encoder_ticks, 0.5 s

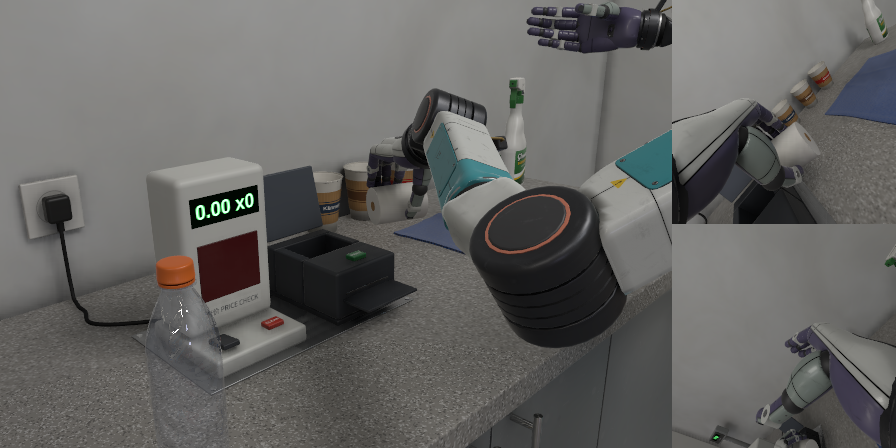R joints 25 40 -5 127 -132 41 -73, 535 -159 1323, 39 91 15, 92 -38 -7, 93, tips 15 -10 122, 21 103 119, 4 105 123, -13 105 119, -28 101 98. L joints 43 45 -45 106 39 -48 25, 607 145 1057, 35 -16 -92, -84 39 -38, 52, tips 16 -13 122, 21 -80 123, 3 -80 123, -13 -79 119, -28 -74 108. Torso joints 508. Camera -5 857 1317, 69 -65 -31, -69 -73 -2
2331,2506,1992,3492,547,2512,1221,93,15,-10,122,21,103,119,4,105,123,-13,105,119,-28,101,98,2543,2564,1540,3250,2496,1501,2329,52,16,-13,122,21,-80,123,3,-80,123,-13,-79,119,-28,-74,108,508

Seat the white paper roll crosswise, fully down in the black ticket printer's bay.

2331,2507,1992,3493,547,2511,1221,93,15,-10,122,21,103,119,4,105,123,-13,105,119,-28,101,98,2588,2537,1580,3152,2411,1362,2433,37,14,-33,118,20,-67,122,4,-71,122,-13,-77,120,-28,-74,108,508
